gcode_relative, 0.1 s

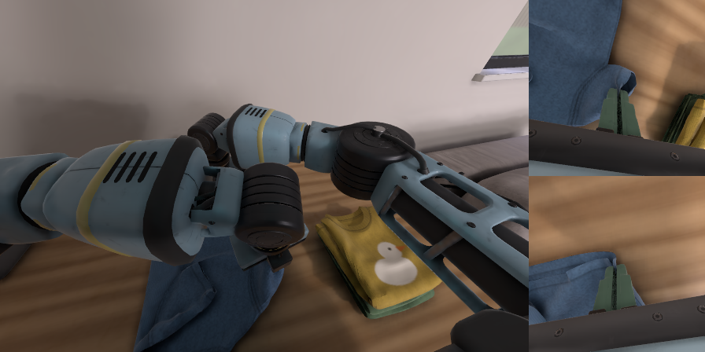R 644 -13 791, 10 -3 -99, 0 -100 3, 3. L 416 -83 821, 24 -9 -97, 14 -98 13, 2. Base. Head -16 38. Camera 243 -24 1165, 76 -21 -62, -27 -96 0

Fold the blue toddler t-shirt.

T1 G91 G1 X-0.1 Y3.2 Z2.2 A-0.4 B-0.5 C0.0 S1.7
T2 G91 G1 X-0.3 Y10.1 Z7.6 A-0.4 B0.1 C-1.2 S0.8
